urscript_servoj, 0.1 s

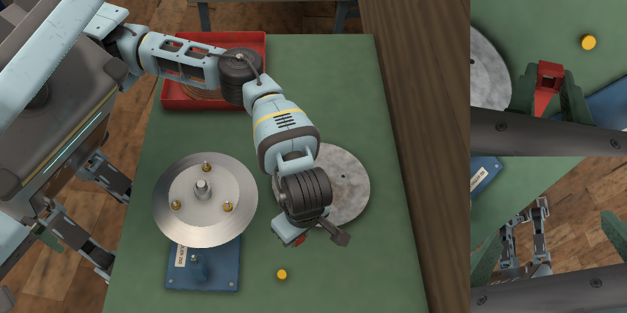R joints 20 136 45 115 -38 91 -131, 354 -247 355, 0 0 -100, 0 -100 0, 110. L joints 122 12 -88 58 -90 92 21, 642 93 105, 1 0 -100, -43 -90 0, 25. Torso joints 357. Base. Camera 712 -210 882, -31 45 -84, 87 49 -6
servoj([0.3514, 2.3749, 0.7861, 2.0121, -0.6576, 1.5879, -2.2823]) # right
rq_move(0) # right
servoj([2.1324, 0.2086, -1.5334, 1.0065, -1.5769, 1.6137, 0.3579]) # left
rq_move(197) # left
set_torso([0.357])
set_base([0.000, 0.000, 0.0000])

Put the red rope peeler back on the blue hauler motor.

servoj([2.2088, 0.1993, -1.4988, 1.0683, -1.5326, 1.7022, 0.2542]) # left
rq_move(255) # left
